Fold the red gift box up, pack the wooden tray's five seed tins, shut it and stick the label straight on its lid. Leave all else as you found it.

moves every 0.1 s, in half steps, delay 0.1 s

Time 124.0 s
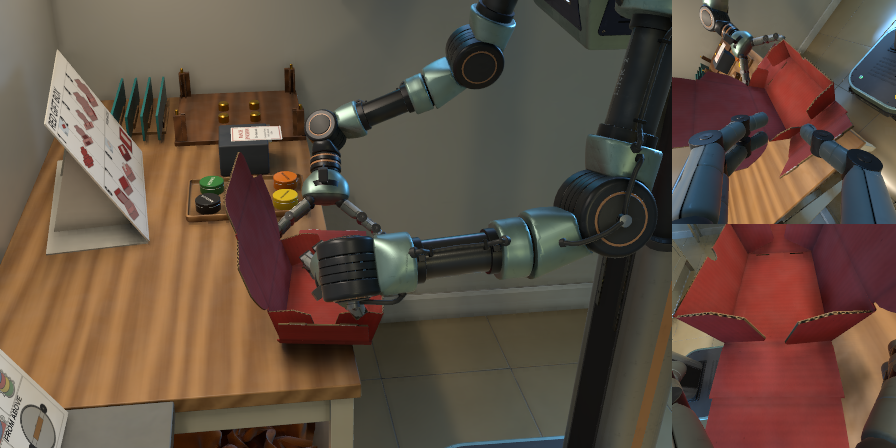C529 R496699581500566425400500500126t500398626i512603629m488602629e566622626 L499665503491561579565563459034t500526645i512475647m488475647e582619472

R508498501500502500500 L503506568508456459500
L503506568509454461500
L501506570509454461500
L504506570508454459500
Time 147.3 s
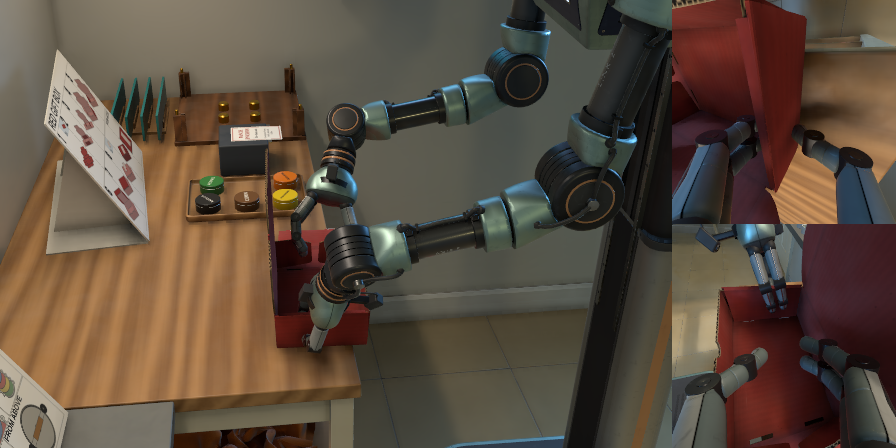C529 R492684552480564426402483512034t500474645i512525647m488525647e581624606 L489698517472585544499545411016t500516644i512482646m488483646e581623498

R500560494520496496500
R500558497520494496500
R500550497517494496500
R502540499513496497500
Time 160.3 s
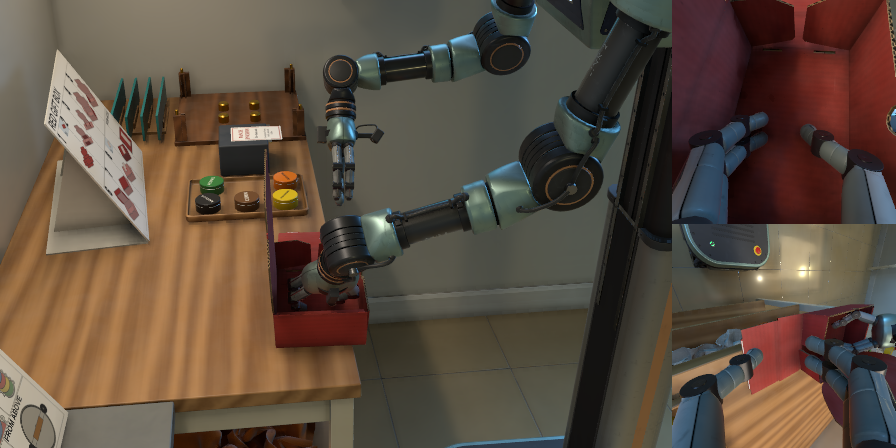C529 R502683603500578438509438422045t500469646i512531647m488530647e579620642 L492700540480580556598513517034t500526645i512475647m488475646e577621508

R501556510
R502568512 Lt500501502
R502564512
R501556502
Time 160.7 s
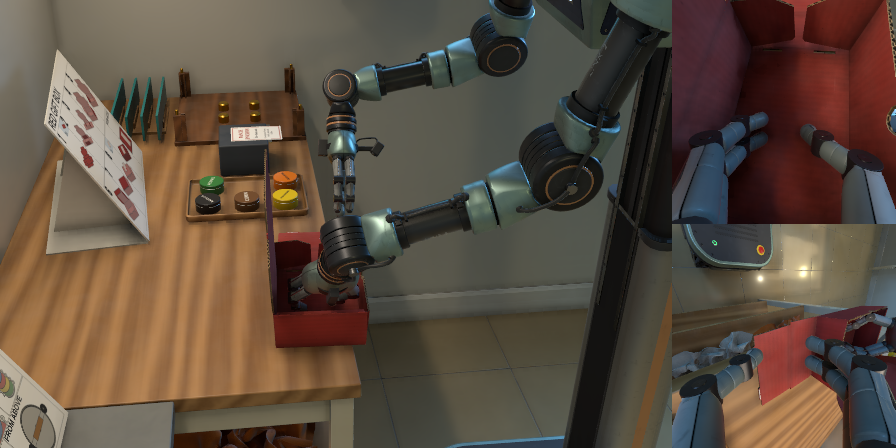C529 R503692605501578438509438422045t500469646i512531647m488530647e577621641 L492700540480580556598513517034t500526645i512475647m488475646e577621508

R501544489
R501522473
R500502463
R500482469
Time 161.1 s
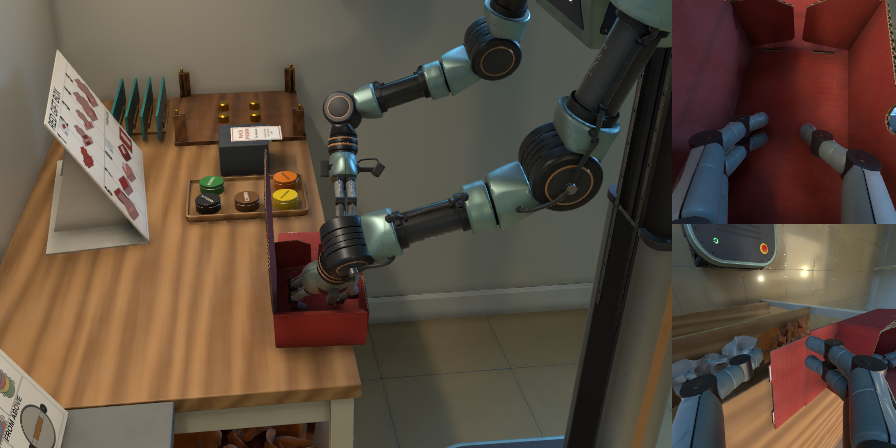C529 R503702603501578438509438422045t500469646i512531647m488530647e574622637 L492700540480580556598512517033t500526646i512475647m488475647e577621508

R499464480
R498454488
R497452490 Lt500502501
R494454484
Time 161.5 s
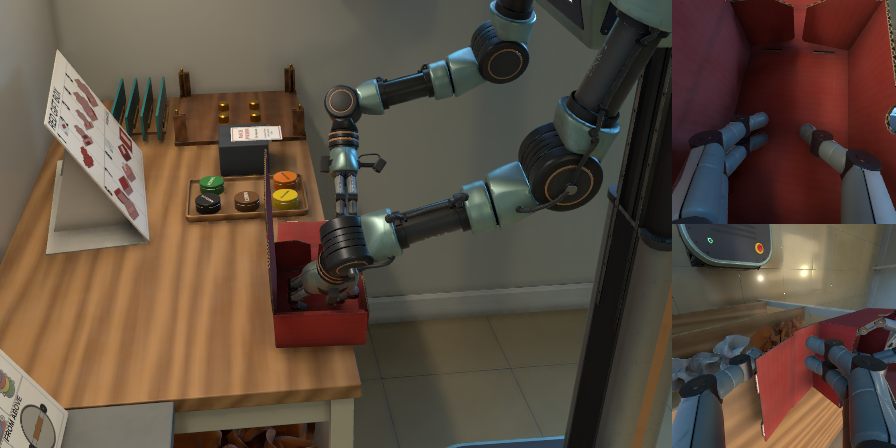C529 R504695599500579438509438422045t500468646i512531647m488530647e578622636 L492700540480580556598512517033t500526646i512475647m488475647e576621508

R493456477
R495458473
R495458470
R493460467
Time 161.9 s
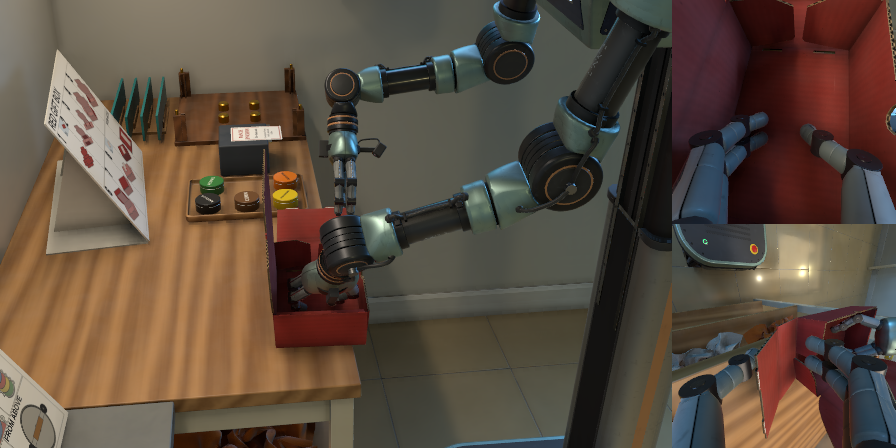C529 R503686595500579438509438422046t500467646i512531647m488530647e580623635 L492700540480580556598512517034t500526645i512475647m488475647e577621508

R492462465
R493466467t500502500
R495474473
R497490487
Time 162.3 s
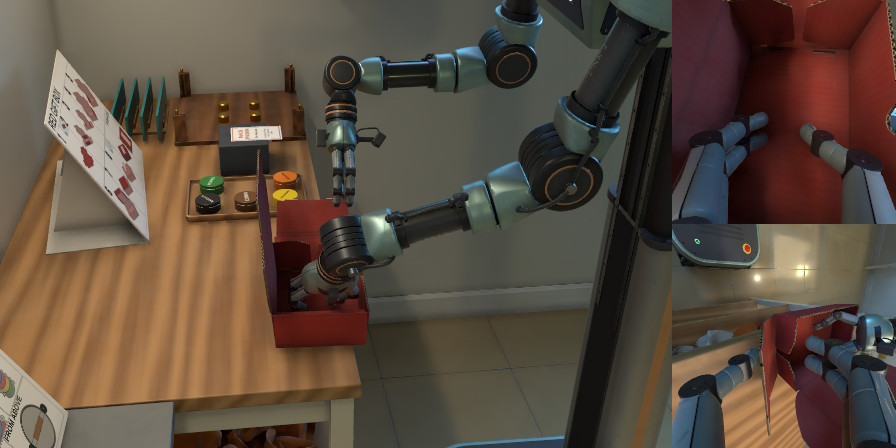C529 R502677588500579438509438422046t500467646i512531647m488530647e580624631 L492700540480580556598513517034t500526645i512475647m488475647e577621508

R498506504t500503499
R501526526
R502542540
R503546550
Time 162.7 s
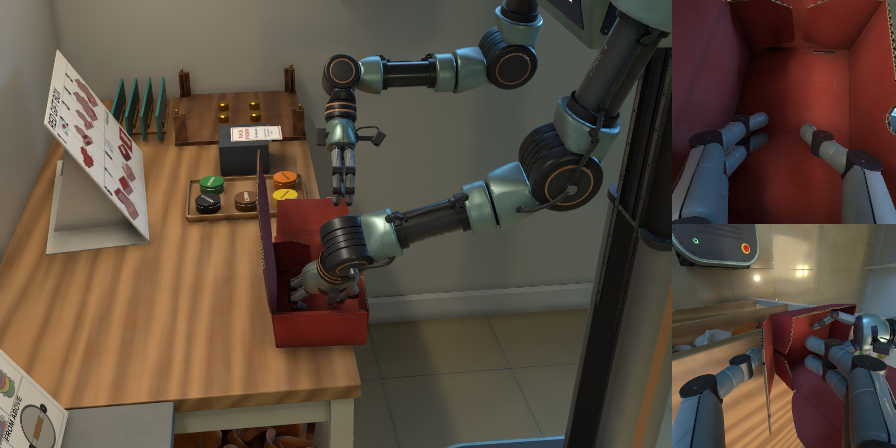C529 R502678589500579438509438422044t500469645i512531647m488530647e580623631 L492700540480580556598513517034t500526645i512475647m488475647e577621508

R501540557
R497526565
R497516574t500499501
R495514575
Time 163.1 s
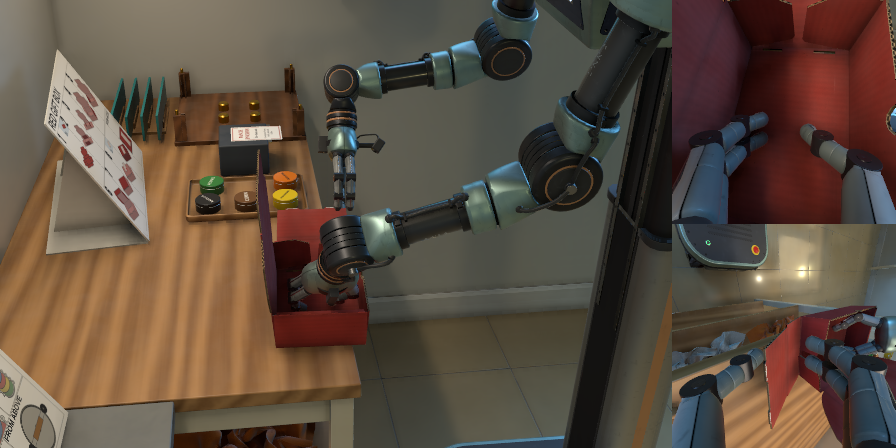C529 R503686601501578438509438422044t500470645i512531647m488530647e579621640 L492700540480580556598513517034t500526645i512475647m488475647e577621508

R496520569
R493538548
R492554525
R493552501 Lt500503502
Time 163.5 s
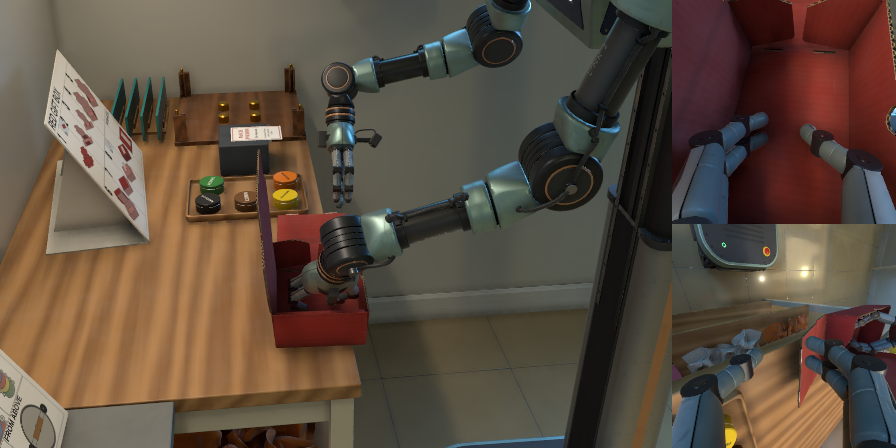C529 R502692615501578438509438422045t500469646i512531647m488530647e575618647 L492700540480580556598513517033t500526645i512475647m488475647e577621508

R494540487
R496518464
R495492447
R489472441500500497500
